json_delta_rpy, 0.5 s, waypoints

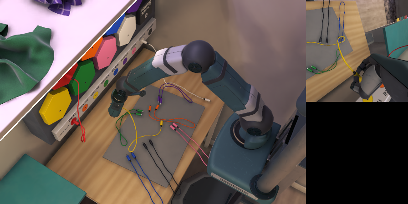R 621 93 303, 48 -50 -72, -4 80 -59, 0, tips 17 36 105, 19 57 108, 6 45 63. Base. Camera 95 681 1493, 27 -48 -83, -86 -51 1

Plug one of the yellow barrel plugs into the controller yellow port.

{"arm": {"position": {"x": 76.6, "y": -0.1, "z": -5.2}, "rotation": {"roll": 0.3, "pitch": -0.5, "yaw": -1.6}, "thumb": {"thumb_x": 1.9, "thumb_y": 15.7, "thumb_z": -9.1}, "index": {"index_x": 2.6, "index_y": -16.8, "index_z": -12.1}, "middle": {"middle_x": 0.0, "middle_y": 0.0, "middle_z": -0.1}}, "base": {"forward": 0.1, "left": 0.0, "turn_left": 0.0}}
